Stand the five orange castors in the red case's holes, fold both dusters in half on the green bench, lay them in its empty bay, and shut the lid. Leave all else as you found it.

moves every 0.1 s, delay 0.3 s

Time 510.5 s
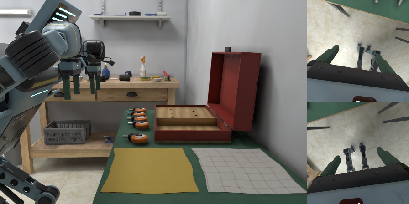C512 R422545487500600499502499400110e424505413 L426554568499600500501500400110e401515640

hold
R500497500e506507502 L500497500e503504499
R499490500e513516507 L500490500e508507498
R499483500e516518511 L500483500e510506497
R500477500e514513514 L500477500500500499500e510501496
R500477500e510505512 L500477500e508497495
R500480500e507500510 L500480501e506494496
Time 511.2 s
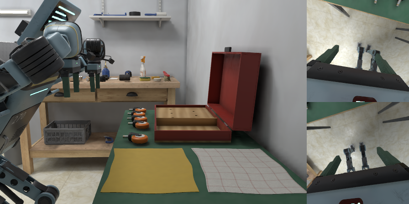C512 R422541487500600499502499400110e428510416 L426549568499600500501500400110e404517639

R500480500500500500500e505497509 L500480501e505492496
R500479501e502490506 L500479500e505490495
R500481500e498484502 L500481500e505491495
R500487500e498485498 L500487500500500501500e505495496
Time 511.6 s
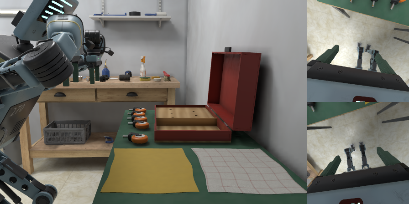C512 R422531487500600499502499400110e431511420 L426539568500600500501500400110e407515637

R501495500e498492498 Le503503496
Re499497498 L501499500e503503498
hold
R499498500500500500500
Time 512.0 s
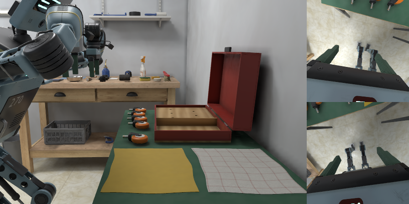C512 R422525488501600499502499400110e431506421 L426533568500600500501500400110e408513636

hold
L500500500
B505503500
B514510500
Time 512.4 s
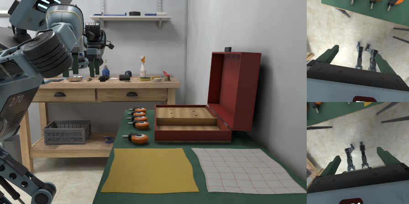C512 R422525487500600499502499400110e431505420 L426534568499600500501500400110e409513635

B525518501
R504501503 B534524501
B541528501
B545531501
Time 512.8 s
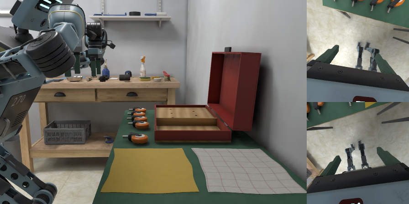C512 R427525491501600499502499400110e436505425 L431533572500600500501500400110e414513639

B546533501
B545532501
B541529501
B534524501
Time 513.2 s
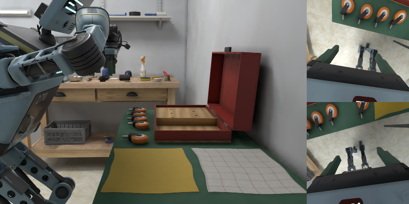C512 R447525505500600499502499400110e455505439 L450534586499600500502500400110e432513653

B526518501
B516511500
hold
hold
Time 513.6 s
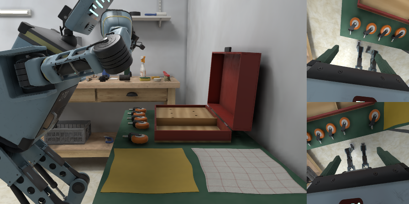C512 R461525517500600499502499400110e468505448 L464534598499600500502500400110e445513663

L498499498500500500469 B500500500
L502504501500500503500
L508511504500500508500e500503501
L511519505499499513500e498499501
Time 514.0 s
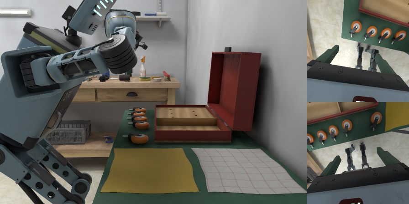C512 R463525518500600499502499400110e472505451 L466533599499600500502500400107e449513666

L512526505499499517500e498501502
L515535506499499520500e502501498
L518542507499499522500e505502496
L517545506499499520500e508502493
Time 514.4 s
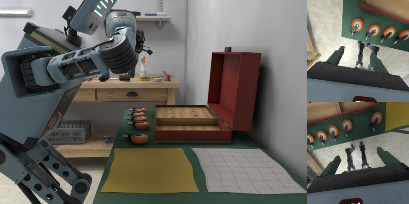C512 R463525518500600499502499400110e472505451 L471541601481598499503499400079e449514667

L514544505499499517500e511501489
L511539504500499513500e511507489
L508535504500499509500e509512491
L505528502500499505500
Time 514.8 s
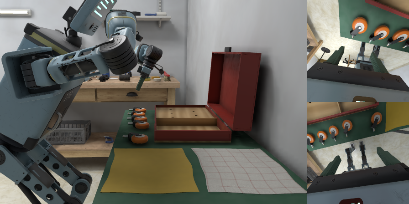C512 R464525518500600499502499400110e472505452 L478561604452588497505499400079e452515663

L503518501500500502500
L500511500
L500505500
L500502500
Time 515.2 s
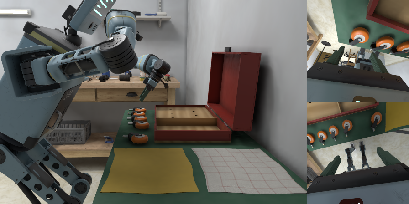C512 R464525518500600499502499400110e472505451 L480572605444583496506500400079e455519661

hold
hold
L499505500
L498512500
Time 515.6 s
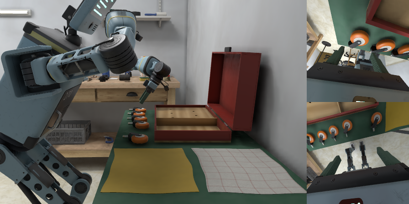C512 R464525518500600499502499400110e472505451 L480574605444583497506500400079e455521660

L498521500500499500500
L498526500
L498526501
L499521500
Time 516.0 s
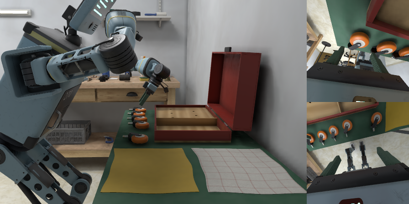C512 R464525518500600499502499400110e472505451 L480578605444583497506500400079e455522660

L500514500
L500508500
hold
hold
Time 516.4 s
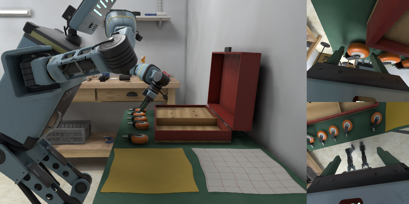C512 R464525518500600499502499400110e472505451 L479588605444583496506500400079e455527660

L500500500500500499473
hold
L500500500500500500500
hold
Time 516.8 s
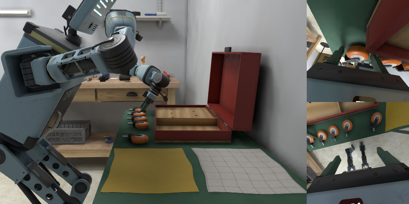C512 R464525518500600499502499400110e472505451 L479590605444583496506500400079e455528660

hold
hold
L500496500
L500490500
L503482499500500498500e501489500
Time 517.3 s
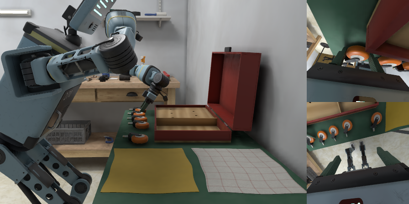C512 R464525518500600499502499400110e472505451 L479590605445583496506500400063e455528660

L508476497500500495500e501484500
L518472493500500489500e502482499
L529471489500501483500e504482496
L541472484500501476500e506480492
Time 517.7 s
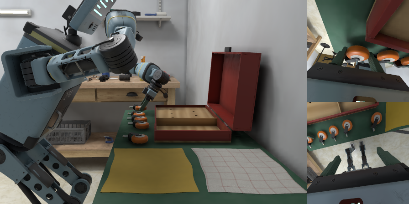C512 R464525518500600499502499400110e472505451 L480583605448585496506500400063e455524661

L550475481500501470500e506481491
L555478479501501466500e505483492
Re501503502 L556481479501501466500e506488490
L558481479500501465500e507490490
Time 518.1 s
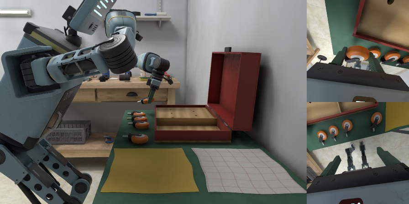C512 R464525518500600499502499400110e472505451 L498571599480598497504498400063e457515658

L559482479500501464500
L558485479501501465500
L557484478501501465500
Re500500499 L553489479501501466500e510506485
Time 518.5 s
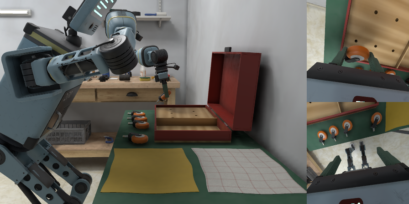C512 R464525518500600499502499400110e473506452 L523563589531595498501498400063e460511653

L549494481501501469500e511509483
L539501486501501475500
L527508490501500482500
L515511494500500489500
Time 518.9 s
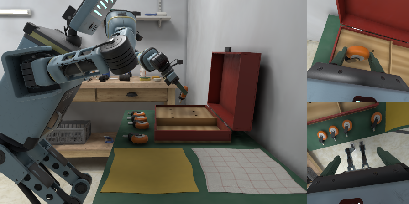C512 R464525518500600499502499400110e473506452 L543558581569573499499499400063e463513648

L506513497500500495500
L502510500
L500506500
hold
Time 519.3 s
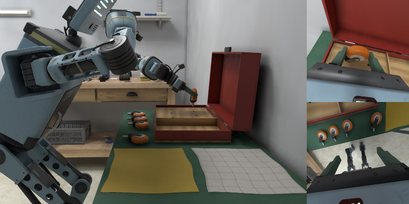C512 R464525518500600499502499400110e473506452 L554562577584555499498500400063e467520643

hold
L500500501
hold
hold
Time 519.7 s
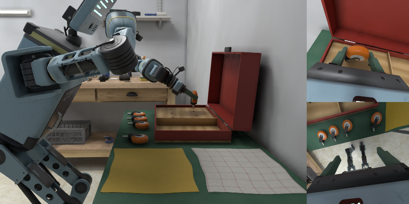C512 R464525518500600499502499400110e473506452 L554563577584555499498500400063e467521643

hold
L500500500
L501500499
L501501499500500499500
L501502499
L500504500
L500505500
L500505500
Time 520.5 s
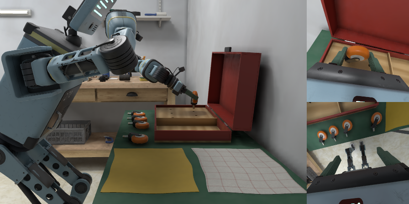C512 R464525518500600499502499400110e473506452 L554564577584554499498500400063e467521642

L500503500
L500502500
L500502500
L500503500
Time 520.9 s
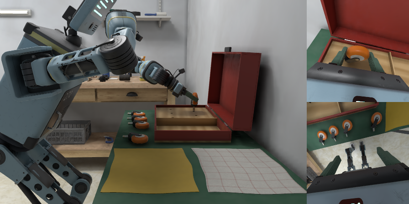C512 R464525518500600499502499400110e473506452 L554566577584554499498500400063e467523642

L499503500
L499503500
L500505500
L500500500
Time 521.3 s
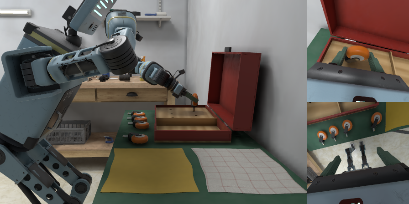C512 R464525518500600499502499400110e473506452 L554567577584554499498500400063e467523642

hold
hold
hold
hold
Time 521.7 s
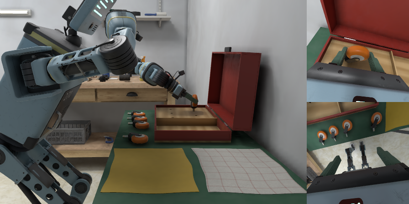C512 R464525518500600499502499400110e473506452 L554568577584554499498500400063e467524642

hold
L500499501
L500498501
L500496500
L500495500
L501495500
L502497501
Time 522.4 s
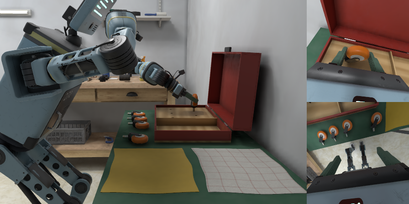C512 R464525518500600499502499400110e473506452 L554567577584554499498500400063e467524642

L503499501
L502502501
L501503500
L500503500
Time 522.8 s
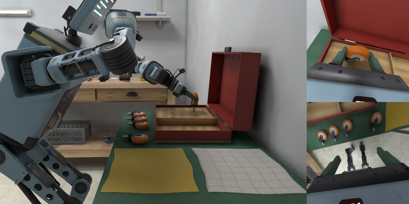C512 R464525518500600499502499400110e473506452 L555566577584554499498501400063e467523642

L500503500
L500503500
L500503500
L500506500
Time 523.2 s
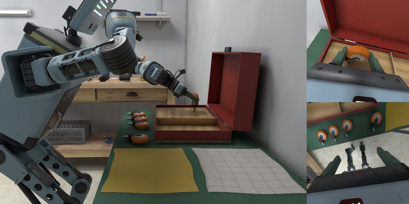C512 R464525518500600499502499400110e473506452 L555567577584554499498501400063e467524642

L500500500
hold
hold
hold
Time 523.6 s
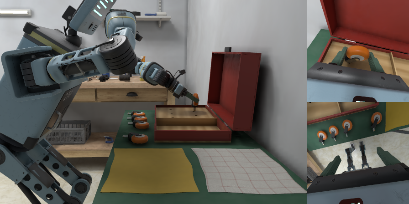C512 R463525518500600499502499400110e473506452 L555567577585553499498501400063e467524642

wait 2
L500498500
L500496500
L500494500
L499493500
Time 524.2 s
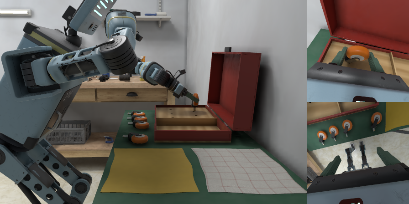C512 R464525518500600499502499400110e473506452 L555567577584554499498501400063e467524642

L500493500
L500494500
hold
hold
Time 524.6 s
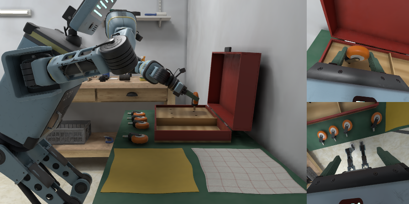C512 R464525518500600499502499400110e473506452 L555564577584554499498500400063e467523642

hold
L500500499
hold
L500501499
L500503500
L500504500
